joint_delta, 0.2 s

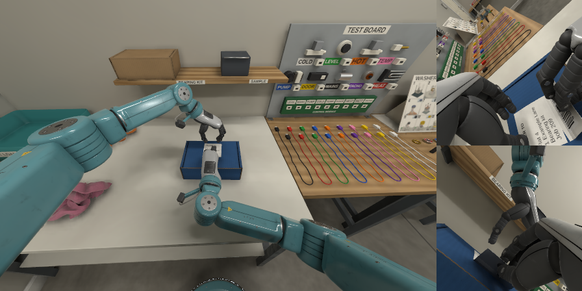R joints 43 5 -74 98 -51 -84 79, 539 27 903, 76 -6 -64, 64 -6 77, 0, tips 17 44 122, 22 53 124, 5 54 123. L joints 91 13 -82 54 103 -62 -48, 616 26 925, 4 3 -100, -16 99 2, 35, tips 15 -22 124, 21 -72 125, 4 -73 125. Torso joints 269. Base. Head 0 44. Camera 165 0 1327, 72 0 -70, 0 -100 0

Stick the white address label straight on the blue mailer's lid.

R500500499500499500500500t502518492i498486494m500493496 L499502501505499502501500t500500500i500500500m500500500 B500500500 E500500
